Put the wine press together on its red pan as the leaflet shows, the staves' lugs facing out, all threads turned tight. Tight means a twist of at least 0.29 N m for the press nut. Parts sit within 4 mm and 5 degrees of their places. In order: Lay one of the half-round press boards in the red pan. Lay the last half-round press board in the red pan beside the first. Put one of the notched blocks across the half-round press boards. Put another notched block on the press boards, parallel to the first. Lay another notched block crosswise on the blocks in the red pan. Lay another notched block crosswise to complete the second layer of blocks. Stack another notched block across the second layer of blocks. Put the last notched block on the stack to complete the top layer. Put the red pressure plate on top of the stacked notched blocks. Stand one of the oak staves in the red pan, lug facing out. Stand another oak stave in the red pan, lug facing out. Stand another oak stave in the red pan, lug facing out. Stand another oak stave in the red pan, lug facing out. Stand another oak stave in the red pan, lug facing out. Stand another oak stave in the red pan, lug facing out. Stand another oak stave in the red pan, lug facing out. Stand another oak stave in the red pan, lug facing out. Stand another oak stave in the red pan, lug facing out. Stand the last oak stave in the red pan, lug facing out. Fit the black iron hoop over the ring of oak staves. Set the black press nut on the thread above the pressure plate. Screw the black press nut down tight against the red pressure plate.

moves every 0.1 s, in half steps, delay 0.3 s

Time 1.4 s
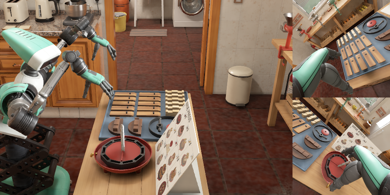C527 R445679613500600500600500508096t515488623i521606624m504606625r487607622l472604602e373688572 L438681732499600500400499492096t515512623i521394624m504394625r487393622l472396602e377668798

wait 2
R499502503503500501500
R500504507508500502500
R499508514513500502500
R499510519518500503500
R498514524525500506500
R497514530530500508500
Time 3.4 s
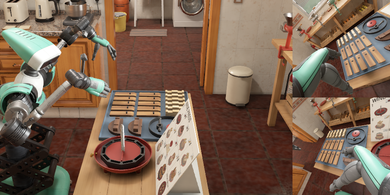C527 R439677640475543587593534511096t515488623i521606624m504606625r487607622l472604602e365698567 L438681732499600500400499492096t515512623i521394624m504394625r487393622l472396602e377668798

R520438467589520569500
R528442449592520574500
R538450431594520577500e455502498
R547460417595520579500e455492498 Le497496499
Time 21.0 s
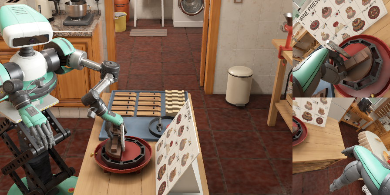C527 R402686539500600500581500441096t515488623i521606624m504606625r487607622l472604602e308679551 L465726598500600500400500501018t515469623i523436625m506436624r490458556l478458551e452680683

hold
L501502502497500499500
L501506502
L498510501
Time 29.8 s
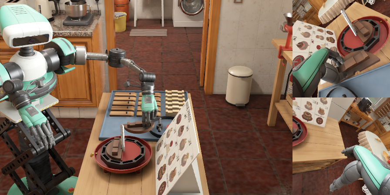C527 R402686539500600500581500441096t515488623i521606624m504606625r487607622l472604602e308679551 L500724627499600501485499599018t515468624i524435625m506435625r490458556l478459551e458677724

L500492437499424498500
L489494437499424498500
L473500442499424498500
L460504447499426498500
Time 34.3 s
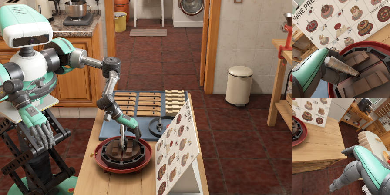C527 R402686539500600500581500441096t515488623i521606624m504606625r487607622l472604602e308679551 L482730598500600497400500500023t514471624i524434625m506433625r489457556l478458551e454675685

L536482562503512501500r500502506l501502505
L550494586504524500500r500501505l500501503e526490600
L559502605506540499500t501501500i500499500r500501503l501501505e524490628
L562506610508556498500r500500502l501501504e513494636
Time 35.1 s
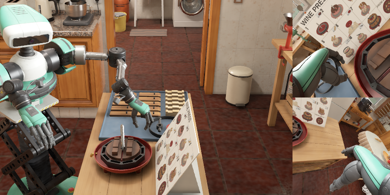C527 R402686539500600500581500441096t515488623i521606624m504606625r487607622l472604602e308679551 L496725624501600502406501533030t515476624i524431625m506431625r490459562l479461558e459672713

L563514611508568490500r500500502
L563516611508568490500
L561516608506566490500
L558518603506564490500
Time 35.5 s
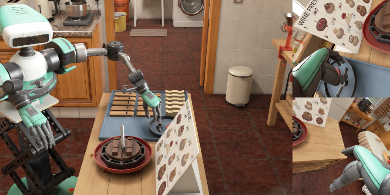C527 R402686539500600500581500441096t515488623i521606624m504606625r487607622l472604602e308679551 L508727647508599507432500573030t515476624i524430625m506431625r490459564l478461559e455671737

L559520605503562489500
L561522608503560489500
L558524603501548490500
L550526589500532493500
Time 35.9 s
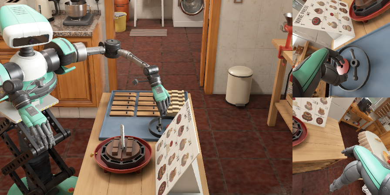C527 R402685539500600500581500441096t515488623i521606624m504606625r487607622l472604602e308679551 L520731670517598506472500596030t515476624i524430625m506431625r490459565l478461559e449672749

L537526567501518497500
L523524542502508499500
L511516519
L504506507
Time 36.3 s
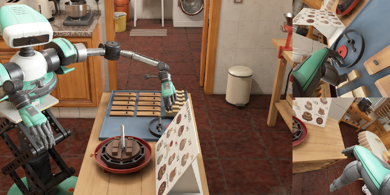C527 R402686539500600500581500441096t515488623i521606624m504606625r487607622l472604602e308679551 L531736690524597500501500600030t515476624i524430625m506431625r490459565l478461559e449675749

hold
hold
hold
L500502500e502492499
L498508501
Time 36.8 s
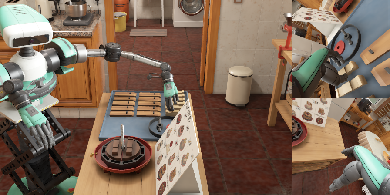C527 R402686539500600500581500441096t515488623i521606624m504606625r487607622l472604602e308679551 L533739694524597500503500600030t515476624i524430625m506431625r490459565l478461559e450677748

L499510503
L498512501
L500510500
L500510500
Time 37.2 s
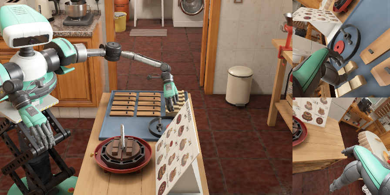C527 R402686539500600500581500441096t515488623i521606624m504606625r487607622l472604602e308679551 L533740694524597500503500600030t515476624i524430625m506431625r490459565l478461559e450676747

L498512501
L498512501
L500512500
L500510500
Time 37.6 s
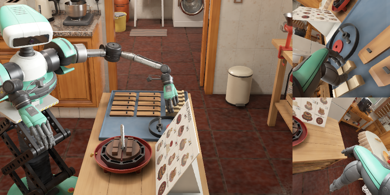C527 R402686539500600500581500441096t515488623i521606624m504606625r487607622l472604602e308679551 L533742694524597500503500600030t515476624i524430625m506431625r490459565l478461559e450677747

L500510500
L500508500
hold
hold
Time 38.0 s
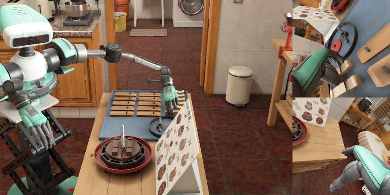C527 R402686539500600500581500441096t515488623i521606624m504606625r487607622l472604602e308679551 L533745694524597500503500600030t515476624i524430625m506431625r490459565l478461559e450678747

hold
Lt500497500i500503500m500504500
Lt500496500i500504500
Lm500504500
Lt500497500i500504500m500504500
Lt500497500i500504500m500504500
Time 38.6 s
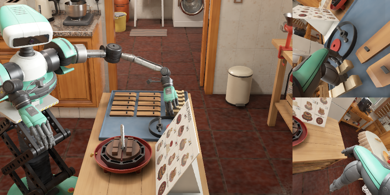C527 R402686539500600500581500441096t515488623i521606624m504606625r487607622l472604602e308679551 L533746694524597500503500600029t515475624i524431625m506431625r490459565l478461559e450678746

Lt500501500i500504500m500499500
Lt501492498i499503499m500504498
Lt502479493i498508497m500510496r500500498l501499498
Lt503467487i498513495m499515494r500500497
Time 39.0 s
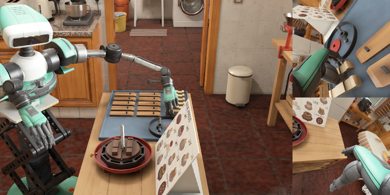C527 R402686539500600500581500441096t515488623i521606624m504606625r487607622l472604602e308679551 L533746694524597500503500600022t515472624i524436625m506435625r490459565l478461559e450678746

Li498515495m499515494l501499497
L498492501m499516493r500500497
L498474501r500500497l500500498
L498448497t503471488m500515494l500500498
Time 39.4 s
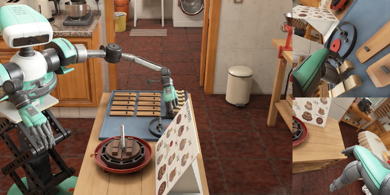C527 R402686539500600500581500441096t515488623i521606624m504606625r487607622l472604602e308679551 L533746694524597500503500600018t515470624i524437625m506436625r490459564l479460558e450678746

L494418490t503472489i498514495m500514494r500499497l500500498
L488396475t502473490i498513495l500499498
L479384457t502475490m499513494r500499497l500499498
L468386438t502476491i498512496l500499498
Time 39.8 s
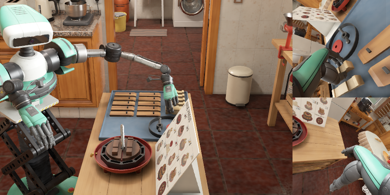C527 R402686539500600500581500441096t515488623i521606624m504606625r487607622l472604602e308679551 L533741694524597500503500600018t515470624i524437625m506437625r490459560l479460555e450677748

L461394421r500499498l500499498e507470491
L454406409m500512495
L450418399r500499499
L446430395
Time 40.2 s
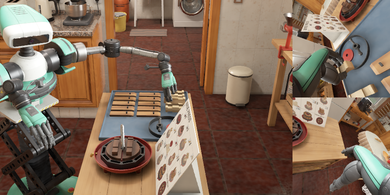C527 R402686539500600500581500441096t515488623i521606624m504606625r487607622l472604602e308679551 L529718686524597500503500600018t515470624i524437625m505437625r490458557l478459552e449671750

L444438389
L442446385e521478448
L439456383e520478442
L438460381e518476436
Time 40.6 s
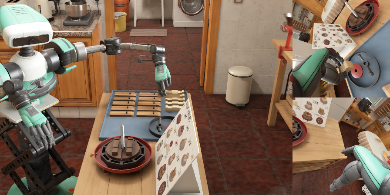C527 R402686539500600500581500441096t515488623i521606624m504606625r487607622l472604602e308679551 L520701665524597500503499600018t515470624i524437625m506436625r490457556l478458551e452666745

L436468382498498501500e517478430
L436476382e514480425
L435480381e509482421
L434486379e506484411
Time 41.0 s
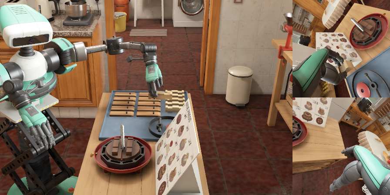C527 R402685539500600500581500441096t515488623i521606624m504606625r487607622l472604602e308679551 L508692641524597500502499600018t515470624i524437625m506436625r490457556l478458551e456662733

L432492380t501477492e499484408
L430502381e493484405
L429510382
L427524387
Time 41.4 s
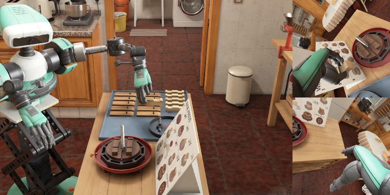C527 R402686539500600500581500441096t515488623i521606624m504606625r487607622l472604602e308679551 L495688616523597500501499600018t515470624i524437625m506436625r490457556l478458551e459658716

L426540393
L430558409
L438578437e485520451
L451590471
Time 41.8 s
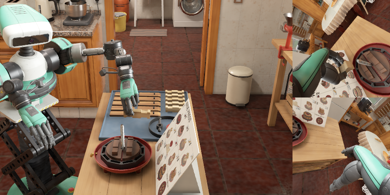C527 R402686539500600500581500441096t515488623i521606624m504606625r487607622l472604602e308679551 L481690591523597500501499600018t515470624i524437625m506437625r490457556l478458551e457656696

L468594505
L483586526
L493564532
L497540527
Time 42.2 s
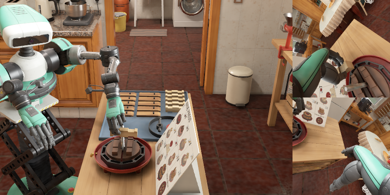C527 R402686538500600500581500441096t515488623i521606624m504606625r487607622l472604602e308679551 L469704577524597500501499600018t515470624i524437625m506437625r490457556l478458551e454660684

L499526519
L499518514
L501510509
hold
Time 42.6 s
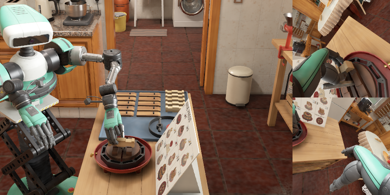C527 R402686539500600500581500441096t515488623i521606624m504606625r487607622l472604602e308679551 L466718582524597500501500600018t515470624i524437625m506437625r490457556l478458551e456666690

hold
hold
L499498498500498500500
L500500496
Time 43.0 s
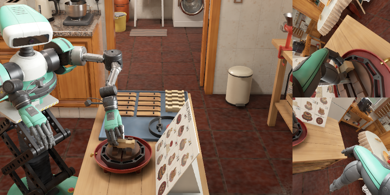C527 R402686539500600500581500441096t515488623i521606624m504606625r487607622l472604602e308679551 L466721584523597500501500600018t515470624i524437625m506437625r490457556l478458551e457667692

L501500495500498500500e498492492
L500502493500498500500
L501500495
L502506496
L502508499
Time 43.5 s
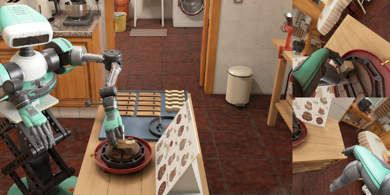C527 R402686539500600500581500441096t515488623i521606624m504606625r487607622l472604602e308679551 L466721583523597500500500600018t515470624i524437625m506437625r490457556l478458551e456667691

L500512500
L498510501
L498512501
L500510500
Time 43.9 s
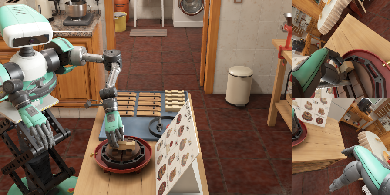C527 R402686539500600500581500441096t515488623i521606624m504606625r487607622l472604602e308679551 L467722582523597500500500600018t515470624i524437625m506437625r490457556l478458551e456667690

L500512500
L500510500
hold
L500498500t502475491i498511496
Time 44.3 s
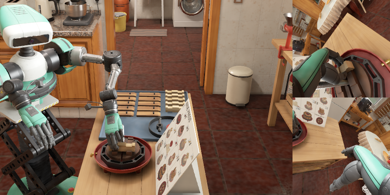C527 R402686539500600500581500441096t515488623i521606624m504606625r487607622l472604602e308679551 L466725582523597500500500600018t515470624i524437625m506437625r490457556l478458551e456668690

hold
L500500500
hold
hold
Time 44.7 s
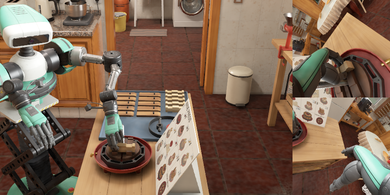C527 R402686539500600500581500441096t515488623i521606624m504606625r487607622l472604602e308679551 L466726582523597500500500600018t515470624i523437625m506437625r490457556l478458551e456669690

hold
Lt501485496i499507498m500508497
L500498500t500497500i500501500m500501500
L500496500t500501500i500499500m500499500
L501494502t500501500i500498500m500498500
L501480502t500501500i500498500m500498500
L499458503500498500500t500502500i500498500m500498500
L498426508500496500500t500503500i500497500m500497500
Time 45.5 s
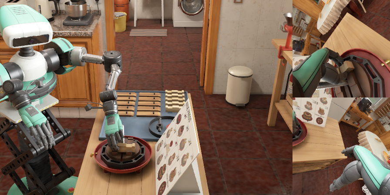C527 R402686539500600500581500441096t515488623i521606624m504606625r487607622l472604602e308679551 L466725582523597500500500600021t515472624i523436625m506436625r490457556l478458551e456669690

L499402522500492500500i500498500r500502503l500500502
L502392547500484500500i500498500r500502506l501502505e507444540
L505398576501476502500m500499500r500500505l501503504
L511418602500464504500r500500503l501502504
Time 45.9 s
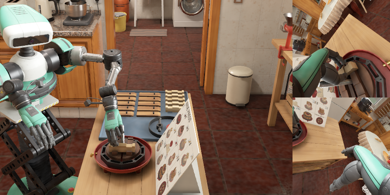C527 R402686539500600500581500441096t515488623i521606624m504606625r487607622l472604602e308679551 L466717583523597500498500600026t515474624i523433625m506433625r490457556l478458551e456665691

L520440621500452504500r500500502l500500503
L527462630501440506500r500500502
L533478631501432506500r500500502l500500502e496480593
L536494632499428505500r500500502
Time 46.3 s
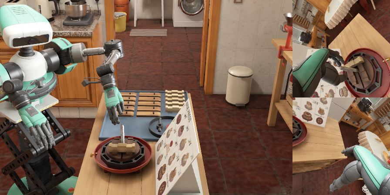C527 R402686538500600500581500441096t515488623i521606624m504606625r487607622l472604602e308679551 L467697597522597504482500598030t515475624i523431625m506431625r490459562l479461556e458656703

L538502633499426505500
L544510634499424505500r500501501
L547514632499424505500r500501501
L549520631498424504500r500501501e481516571
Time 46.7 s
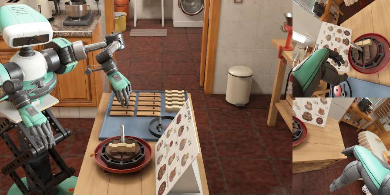C527 R402685539500600500581500441096t515488623i521606624m504606625r487607622l472604602e308679551 L473691624516598511440501580030t515476624i523431625m506431625r490459564l478461559e457652723

L549524631498424504500e478518566
L551528630497424502500e476520563
L552532629497424502500e475522556
L556534627497426499500
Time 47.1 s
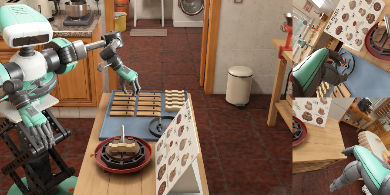C527 R402686539500600500581500441096t515488623i521606624m504606625r487607622l472604602e308679551 L481694651506599514408500539030t515476624i523431625m506431625r490460566l478461559e453656740

L556536627497426499500
L558540626497424499500
L559542625496424498500
L560546622496424498500
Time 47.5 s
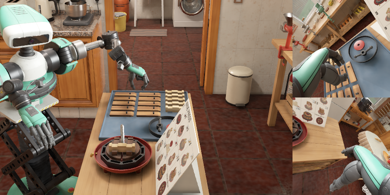C527 R402686539500600500581500441096t515488623i521606624m504606625r487607622l472604602e308679551 L490700678498599511401500486030t515476624i523431625m506431625r490460566l478461559e447661752

L562546621496424498500
L562548619497424495500
L561550617499426494500
L565552615499432494500
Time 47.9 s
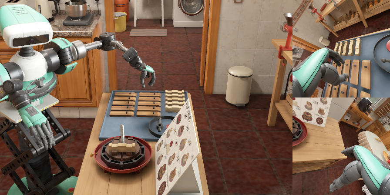C527 R402686539500600500581500441096t515488623i521606624m504606625r487607622l472604602e308679551 L501708703495600505422499438030t515476624i523431625m506431625r490460566l478461559e442665759

L567554611500438496500e517502481
L570558607500448496500e520498474
L571558605500458496500
L569560594500470496500
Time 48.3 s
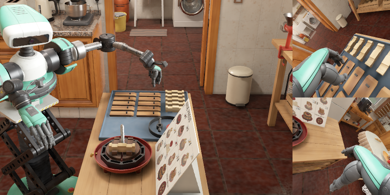C527 R402686539500600500581500441096t515488623i521606624m504606625r487607622l472604602e308679551 L513718727497600501463499407030t515476624i523431625m506431625r490460566l478461559e442667760

L562560578501482497500
L545552553502492496500
L529540529
L514522513
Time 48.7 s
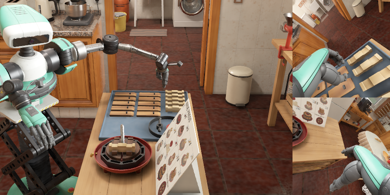C527 R402686539500600500581500441096t515488623i521606624m504606625r487607622l472604602e308679551 L527730749498600499493499400030t515476624i523431625m506431625r490460566l478461559e447668753

L505508504502500499500
hold
hold
hold
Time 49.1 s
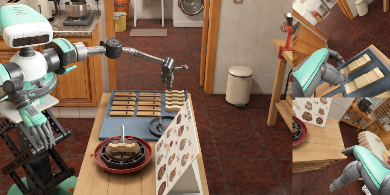C527 R402686539500600500581500441096t515488623i521606624m504606625r487607622l472604602e308679551 L534739756499600500497500400030t515476624i523431625m506431625r490460566l478461559e451671746

hold
hold
L500500500
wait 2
L496512498
L493524495
L493530495499500498500
